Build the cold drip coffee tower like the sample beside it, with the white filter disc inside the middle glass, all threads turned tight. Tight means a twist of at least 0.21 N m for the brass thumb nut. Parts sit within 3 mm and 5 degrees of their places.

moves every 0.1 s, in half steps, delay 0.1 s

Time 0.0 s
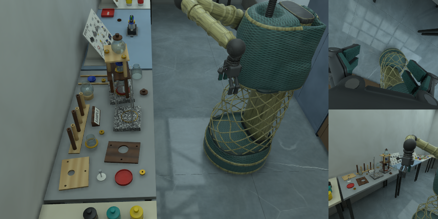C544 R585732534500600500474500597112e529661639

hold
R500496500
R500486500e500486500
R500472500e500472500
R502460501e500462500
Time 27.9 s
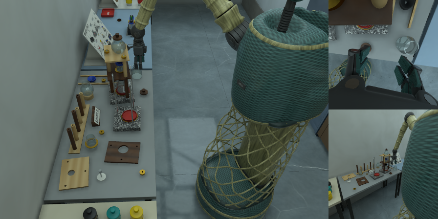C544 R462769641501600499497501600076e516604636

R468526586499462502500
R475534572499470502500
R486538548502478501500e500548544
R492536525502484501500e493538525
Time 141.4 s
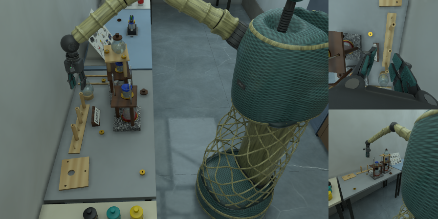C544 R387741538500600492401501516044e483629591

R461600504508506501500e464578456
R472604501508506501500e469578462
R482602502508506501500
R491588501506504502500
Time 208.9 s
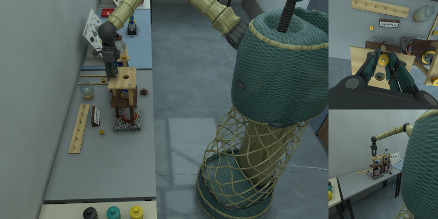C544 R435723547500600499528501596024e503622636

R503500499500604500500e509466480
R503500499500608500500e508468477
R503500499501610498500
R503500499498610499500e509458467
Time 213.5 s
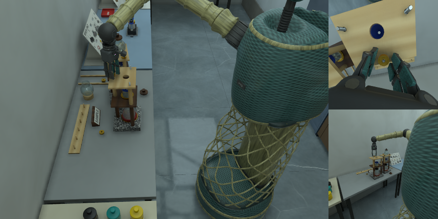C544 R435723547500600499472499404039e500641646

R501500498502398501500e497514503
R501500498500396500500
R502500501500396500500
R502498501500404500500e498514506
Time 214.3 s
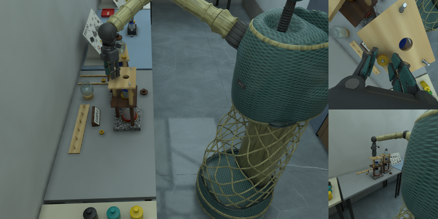C544 R435723547500600500568500427039e499645647

R501498498
hold
hold
hold
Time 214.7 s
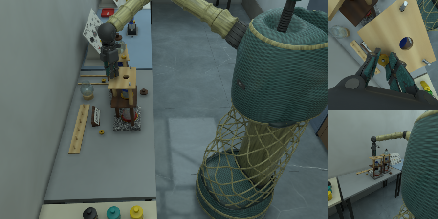C544 R435723547500600500568500427025e499645647

hold
R504498499500544500500
R504498499500586500500e503492499
R503498499500604500500
R503498499500606500500
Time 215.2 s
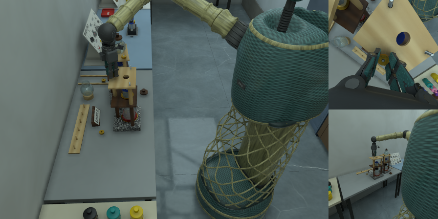C544 R435723547500600499525500403024e499643646

R503498499500606500500e501488496
R503498499500606500500
R502498501498606499500
R502498501498604499500e503488497
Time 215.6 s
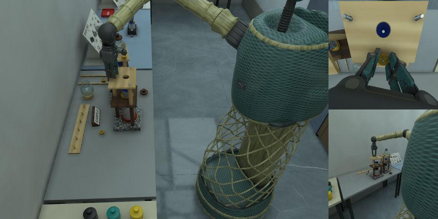C544 R435723547499600500457499410024e500639645

R502498501500604500500
R502498501501604498500e502486494
R503498499501604498500
R503498499500604500500e503484492
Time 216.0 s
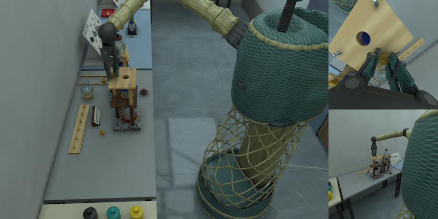C544 R435723547500600499406500466024e500636644

R502498501500604500500
R502498501501604498500e503482492
R502498501500604500500
R502498501500604500500
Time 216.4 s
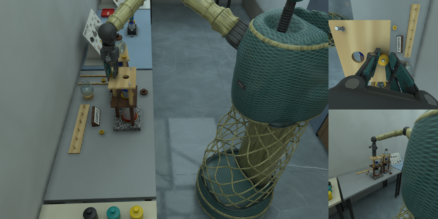C544 R435723547499600499409500542024e501632642

R502498501499604497500e504478489
R503498499499604497500
R503498499501604498500e505478487
R503498499500604500500
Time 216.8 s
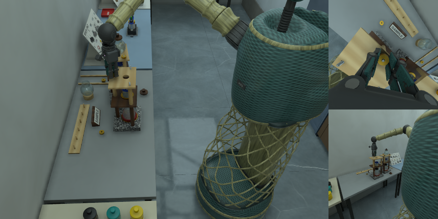C544 R435723547499600499465500594024e502627639

R500498500500604500500e505474485
R500498500501604498500
R500498500498606499500e506470481
R501498498500606500500
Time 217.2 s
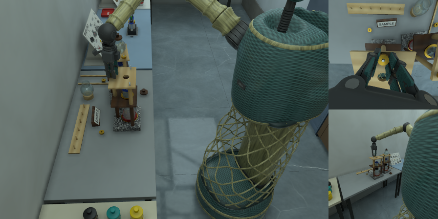C544 R435723547500600499542501591024e503620635

R500498500500608500500e507464475
R501498498500610500500
R501498498500608500500e508462469
R501498498500608500500
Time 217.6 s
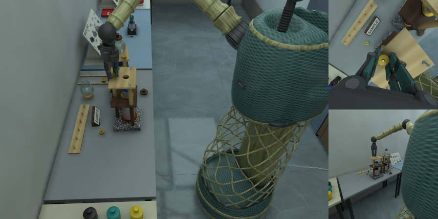C544 R435723547500600499595501532024e505612629

R500498500500604500514e511460461
R500498500500570500500
hold
R500500500500504500500
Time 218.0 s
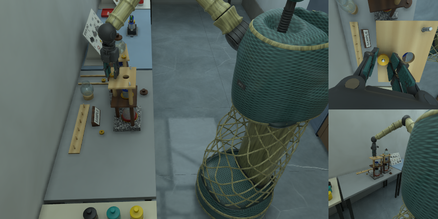C544 R435723547499600499596500472039e507606624

hold
hold
hold
hold
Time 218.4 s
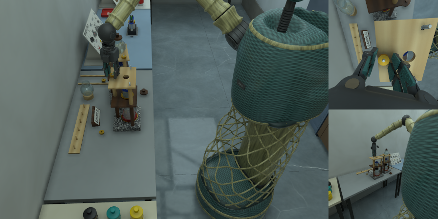C544 R435723547500600499596500472039e507606623

hold
R503500499500456500500e494520519
R503500499500414500500
R501500503500398500500e489542539
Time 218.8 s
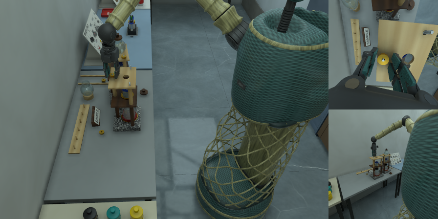C544 R435723547500600499600500503039e506610627

R500498500500398500500e490544537
R501500498500398500500e491542533
R503500499500398500500e492538529
R503500499501396503500
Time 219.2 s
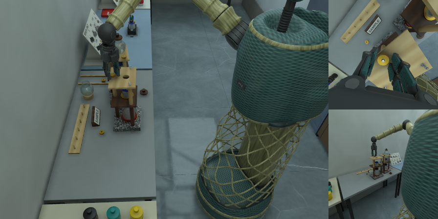C544 R435723547500600499569500572039e504619634

R502498501499398502500e494534523
R503498499500398500500
R501500498500398500500e494534519
R501500498500396500500
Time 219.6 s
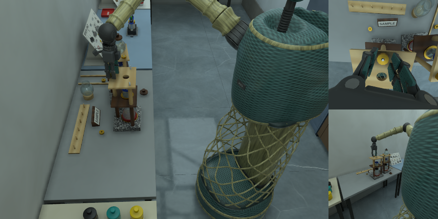C544 R435723547500600499499501600039e502625639

R502500501502398501500e495528515
R503498499501398503500
R501500498500398500500e495524513
R501500498500396500500
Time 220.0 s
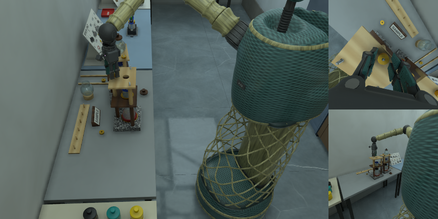C544 R435723547500600499430500571039e501631641

R500500500500398500500e496524511
R501500498500398500500
R503500499500398500500e497520509
R503498499499396502500
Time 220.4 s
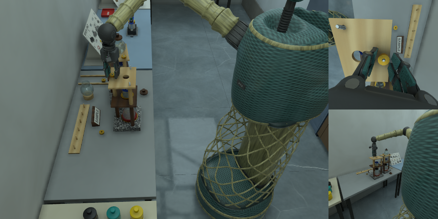C544 R435723547500600499400500502039e500635643

R501500498499396502500e497520509
R500498500500398500500
R500500500502398501500e496518505
R501500498502396501500
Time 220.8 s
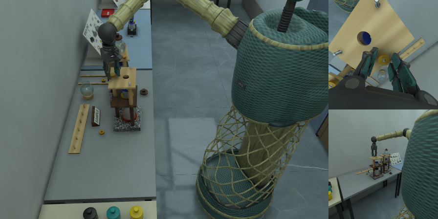C544 R435723547500600500427500432039e500639645

R503498497500396500500e498516506
R503498499500398500500
R502500501500398500500e497520508
R500500500499398502500
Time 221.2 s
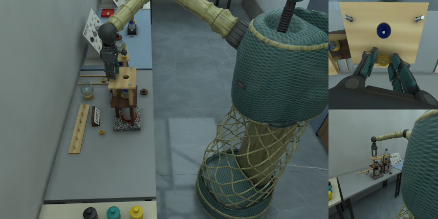C544 R435723547500600500496500400039e499643646

R501500498500398500500
R501498498500396500500e497510501
R501498498500404500500
R501500498500440500500
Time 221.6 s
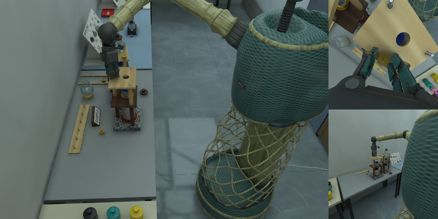C544 R435723547500600500565500424039e499645647

hold
hold
R503498499500500500461
hold
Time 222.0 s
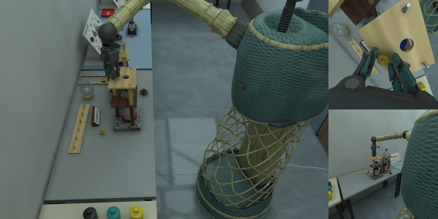C544 R435723547500600500572500431034e499645647

hold
hold
hold
hold
R503500499500544500500e500500500
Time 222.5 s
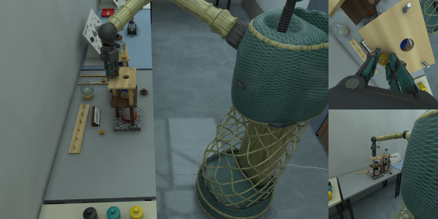C544 R435723547500600500572500431025e499645647

R503500499500588500500
R503500499500602500500e503490499
R503500499500604500500
R503500499500604500500e501488496
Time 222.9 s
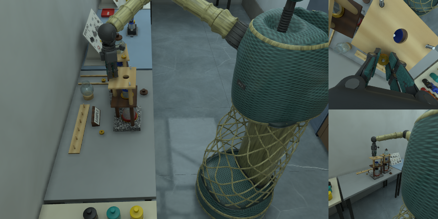C544 R435723547500600500520500402025e499643646

R502500501500604500500
R502500501498604499500e503488497
R500500500498604499500
R500500500500606500500e502488494
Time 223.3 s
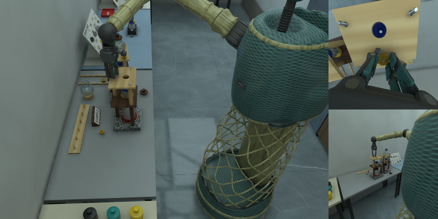C544 R435723547500600499445499416025e500639645

R500500500500604500500
R500500500500604500500e502486494
R500500500501604498500
R500500500501604498500e503482492
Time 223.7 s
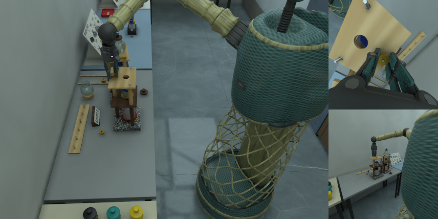C544 R435723547499600499402499480025e500636643

R500500500500604500500
R500500500500604500500e504480493
R500500500500604500500
R500500500500604500500e503480491
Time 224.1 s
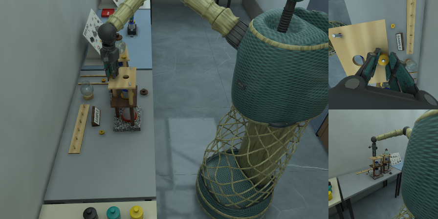C544 R435723547499600499416500555024e501632641

R500500500500604500500
R500500500498604499500e504478489
R500500500498604499500
R500500500498604499500e505474485
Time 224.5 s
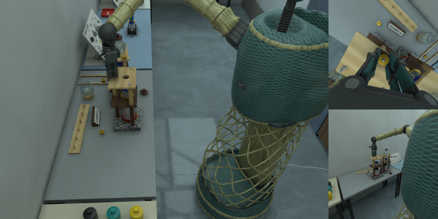C544 R435723547499600499479500598024e502626639

R500500500501604498500e505476485
R501500498501606498500
R501500498500606500500e505468479
R501500498500608500500
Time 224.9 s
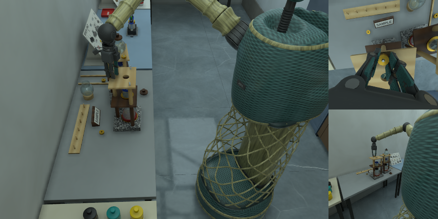C544 R435723547500600499554501584024e503620635

R500500500500610500500e508464475
R500500500500610500500
R500500500500608500500e510458465
R501500498500604500514e508460465
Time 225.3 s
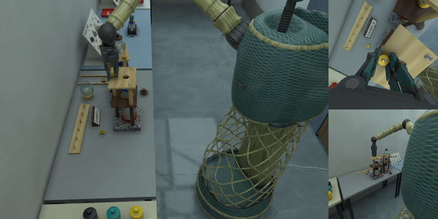C544 R435724547500600499598500517024e505611628

R499500497500568500500
R498498499500526500500
hold
hold
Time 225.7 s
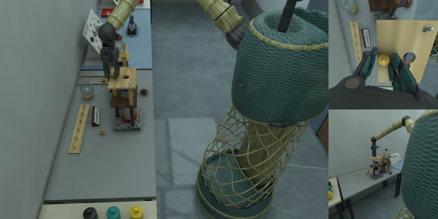C544 R434724547500600499597500477039e506608625

hold
hold
R503500499502454501500e496520518
R503500499502410501500
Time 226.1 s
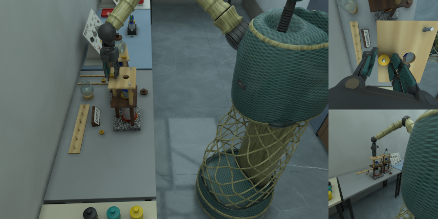C544 R434723547499600499598500481039e505609626

R502500501500392500500e490544537
R500500500500392500500
R501500498500392500500e491542533
R503498497500392500500
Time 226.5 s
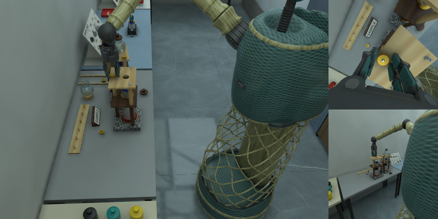C544 R434723547499600499582501557039e503618634

R502500501500392500500e493538527
R502500501499392502500
R503500499499394502500e495534521
R501498498500396500500
